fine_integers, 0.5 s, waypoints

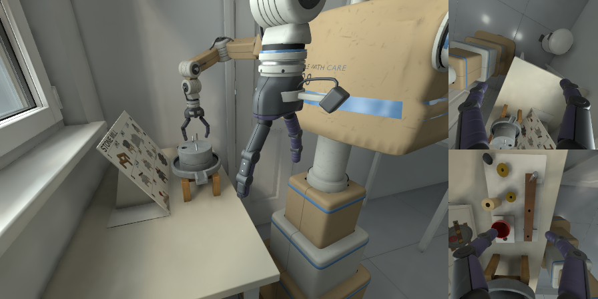R 297 -515 115, -1 1 -100, -99 14 1, 84, tips 0 -53 146, 0 47 147. L 369 159 297, 0 0 -100, 95 30 0, 126, tips 0 73 146, 0 -72 147. Base. Camera 560 390 469, -37 -83 -42, -91 42 -3
29693,-51537,11519,-20596,23712,189,8361,0,-5337,14633,0,4684,14681,36868,15903,29662,-18558,-25324,23,12610,0,7308,14616,0,-7233,14683,0,0,0

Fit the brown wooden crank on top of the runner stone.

27673,-54754,7697,-20838,23434,32,5178,0,-3848,14634,0,2904,14685,36881,15874,29689,-18551,-25317,16,12610,0,7366,14618,0,-7288,14686,-1,-2,0
